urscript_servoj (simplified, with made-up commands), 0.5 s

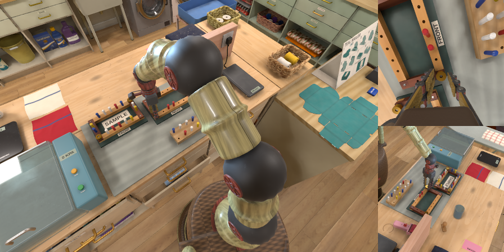R joints -22 22 30 82 1 45 103, 603 233 67, 0 1 -100, -99 -14 0, 37. Torso joints 243. Camera 44 180 838, 49 -12 -86, -22 -97 0
servoj([-0.3810, 0.3816, 0.5311, 1.4285, 0.0116, 0.7916, 1.8043])
rq_move(183)
set_torso([0.243])

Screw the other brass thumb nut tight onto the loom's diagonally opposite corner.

servoj([-0.3813, 0.3848, 0.5308, 1.4232, 0.0078, 0.7988, 0.6813])
